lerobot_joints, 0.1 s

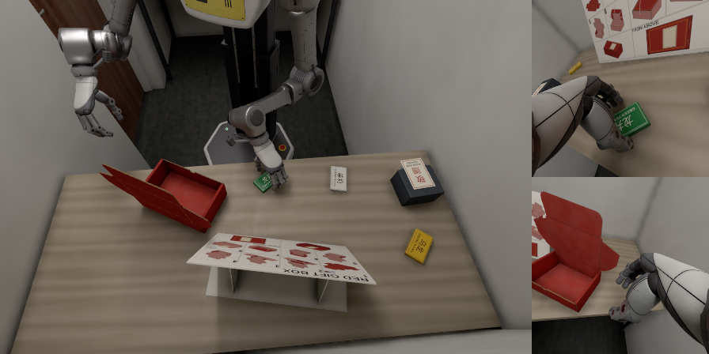R joints 16 30 -23 132 27 -88 51, 543 -162 229, -2 34 -94, 100 5 -1, 49, tips 13 18 134, 25 84 136, 6 83 135, -11 84 131. L joints -8 13 -24 114 -29 -96 86, 434 309 34, 6 -3 -100, -42 -91 0, 75, tips 11 -6 134, 25 -97 135, 7 -96 135, -11 -97 132. Torso joints 832. Base. Camera 870 498 899, -44 -19 -88, -39 92 -1
{"right_j1.pos": 15.9, "right_j2.pos": 29.9, "right_j3.pos": -23.2, "right_j4.pos": 132.4, "right_j5.pos": 27.3, "right_j6.pos": -88.4, "right_j7.pos": 51.4, "right_grip.pos": 47, "right_thumb_x.pos": 13.3, "right_thumb_y.pos": 18.5, "right_thumb_z.pos": 134.4, "right_index_x.pos": 24.5, "right_index_y.pos": 83.9, "right_index_z.pos": 135.7, "right_middle_x.pos": 6.4, "right_middle_y.pos": 83.3, "right_middle_z.pos": 135.2, "right_ring_x.pos": -11.4, "right_ring_y.pos": 84.2, "right_ring_z.pos": 131.3, "left_j1.pos": -7.9, "left_j2.pos": 12.6, "left_j3.pos": -24.1, "left_j4.pos": 113.8, "left_j5.pos": -28.6, "left_j6.pos": -96.2, "left_j7.pos": 85.8, "left_grip.pos": 72, "left_thumb_x.pos": 11.2, "left_thumb_y.pos": -5.7, "left_thumb_z.pos": 133.8, "left_index_x.pos": 24.9, "left_index_y.pos": -97.0, "left_index_z.pos": 135.5, "left_middle_x.pos": 6.5, "left_middle_y.pos": -96.5, "left_middle_z.pos": 135.4, "left_ring_x.pos": -11.3, "left_ring_y.pos": -97.5, "left_ring_z.pos": 131.6, "t1.pos": 832.5, "forward.pos": 0.0, "left.pos": 0.0, "turn_left.pos": 0.0}

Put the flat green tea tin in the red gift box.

{"right_j1.pos": 15.9, "right_j2.pos": 29.9, "right_j3.pos": -23.2, "right_j4.pos": 132.5, "right_j5.pos": 27.4, "right_j6.pos": -88.4, "right_j7.pos": 51.4, "right_grip.pos": 47, "right_thumb_x.pos": 12.7, "right_thumb_y.pos": 18.3, "right_thumb_z.pos": 134.3, "right_index_x.pos": 24.5, "right_index_y.pos": 84.0, "right_index_z.pos": 135.6, "right_middle_x.pos": 6.3, "right_middle_y.pos": 83.3, "right_middle_z.pos": 135.1, "right_ring_x.pos": -11.4, "right_ring_y.pos": 84.4, "right_ring_z.pos": 131.3, "left_j1.pos": -8.4, "left_j2.pos": 12.8, "left_j3.pos": -24.6, "left_j4.pos": 111.4, "left_j5.pos": -28.6, "left_j6.pos": -93.6, "left_j7.pos": 87.6, "left_grip.pos": 64, "left_thumb_x.pos": 11.1, "left_thumb_y.pos": -11.0, "left_thumb_z.pos": 133.8, "left_index_x.pos": 24.9, "left_index_y.pos": -94.8, "left_index_z.pos": 135.5, "left_middle_x.pos": 6.6, "left_middle_y.pos": -95.8, "left_middle_z.pos": 135.4, "left_ring_x.pos": -11.3, "left_ring_y.pos": -94.9, "left_ring_z.pos": 131.7, "t1.pos": 832.2, "forward.pos": 0.1, "left.pos": 0.1, "turn_left.pos": 0.0}
